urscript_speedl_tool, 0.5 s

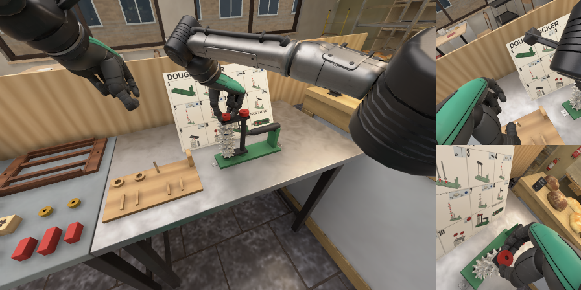R 11 230 417, -1 100 0, 80 0 60, 21, tips 14 28 124, 23 65 125, 6 64 125, -10 43 56, -22 42 51. L -177 137 318, 25 97 9, 35 0 -94, 25, tips 16 -19 106, 16 -75 108, 7 -44 74, -10 -40 66, -21 -40 59. Base. Head 10 24. Camera 418, -3 64 77, 100 5 0

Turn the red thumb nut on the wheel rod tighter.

speedl(in_tool([0.002, 0.002, 0.000, 0.00, 0.00, 0.45]), a=5) # right
rq_move(239) # right
set_thumb([0.002, 0.001, 0.000]) # right
set_index([0.000, 0.000, 0.000]) # right
set_middle([0.000, 0.000, 0.000]) # right
set_ring([0.000, 0.000, 0.000]) # right
set_little([0.000, 0.000, 0.000]) # right
speedl(in_tool([0.000, 0.000, 0.000, 0.00, 0.00, 0.00]), a=5) # left
rq_move(189) # left
set_thumb([0.000, 0.000, 0.000]) # left
set_index([0.000, 0.000, 0.000]) # left
set_middle([0.000, 0.000, 0.000]) # left
set_ring([0.000, 0.000, 0.000]) # left
set_little([0.000, 0.000, 0.000]) # left
set_base([0.000, 0.000, 0.000])
set_head([0.00, 0.00])
